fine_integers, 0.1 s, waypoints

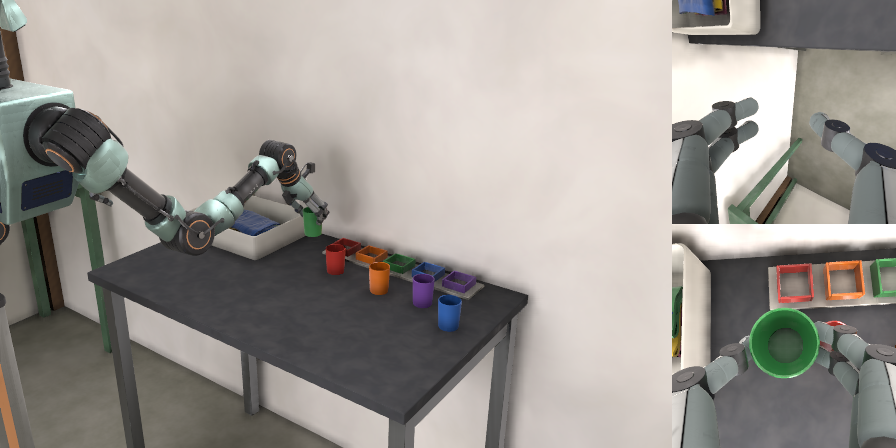R 697 -289 154, 53 -1 -85, -1 -100 0, 45, tips 0 -31 146, 12 31 147, -12 30 146. L 468 256 166, 50 -6 -86, -87 -1 -50, 46, tips 0 32 145, 12 -31 146, -12 -31 147. Base. Camera -643 -1396 844, 73 56 -38, 60 -80 -1
69736,-28897,15353,30153,-79,8634,4515,0,-3132,14556,1152,3150,14677,-1151,3036,14634,46777,25630,16569,-19385,19564,-5780,4584,0,3207,14516,1152,-3055,14641,-1151,-3118,14652,0,0,0

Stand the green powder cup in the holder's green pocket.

69707,-29413,15208,30215,51,8687,3031,0,-2231,14382,1152,2407,14568,-1151,2353,14522,46781,25274,16679,-19288,19666,-5724,4626,0,3186,14514,1151,-3012,14683,-1152,-3165,14590,90,-4058,-2
